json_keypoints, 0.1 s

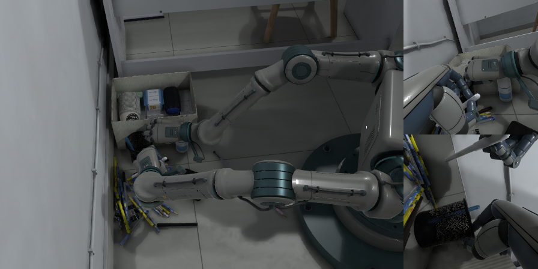R 771 12 89, 69 -30 -66, 69 55 47, 0, tips 15 40 122, 17 56 121, 6 35 81, -9 30 73, -18 32 66. L 685 121 133, -10 -52 -85, -73 62 -29, 0, tips 18 -38 104, 20 -55 103, 7 -33 73, -8 -29 66, -17 -31 58. Camera 342 805 1190, 19 -60 -78, -96 -30 0
{"right": {"points": [688.1, 48.2, 167.7, 764.4, 7.0, 84.2, 778.1, 18.0, 93.7], "thumb": [15.0, 40.1, 122.1], "index": [16.7, 56.4, 121.0], "middle": [6.1, 35.1, 81.4], "ring": [-8.5, 30.3, 72.9], "little": [-18.2, 31.7, 65.9]}, "left": {"points": [697.8, 183.3, 234.5, 678.2, 127.3, 129.7, 692.7, 114.9, 135.5], "thumb": [18.1, -37.8, 103.9], "index": [20.0, -54.9, 103.3], "middle": [6.7, -32.5, 72.9], "ring": [-8.0, -28.5, 66.2], "little": [-16.9, -30.8, 57.9]}}

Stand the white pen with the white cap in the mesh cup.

{"right": {"thumb": [15.9, 45.4, 120.3], "index": [17.5, 53.4, 120.3], "middle": [6.5, 34.5, 82.0], "ring": [-8.7, 30.2, 71.8], "little": [-17.5, 32.0, 66.8]}, "left": {"points": [708.2, 190.9, 242.3, 687.1, 122.2, 145.7, 703.2, 111.9, 151.5], "thumb": [17.8, -40.3, 101.8], "index": [20.5, -50.8, 101.0], "middle": [6.6, -32.2, 73.4], "ring": [-8.2, -28.3, 65.3], "little": [-16.4, -30.9, 58.9]}}
